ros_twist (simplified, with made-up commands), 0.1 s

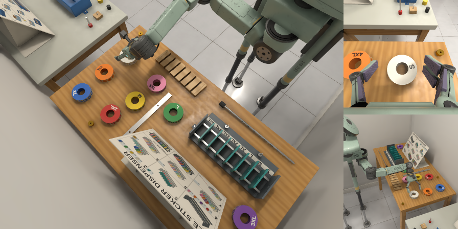R 617 -507 70, 0 -70 -71, -100 0 0, 106. Base. Camera 896 109 904, -22 -26 -94, -70 72 -3

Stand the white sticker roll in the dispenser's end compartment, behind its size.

twist: {linear: {x: -0.005, y: -0.004, z: -0.025}, angular: {x: 0.00, y: 0.00, z: 0.00}}
gripper: {position: 0.106}
cmd_vel: {linear: {x: 0.000, y: 0.000}, angular: {z: 0.00}}
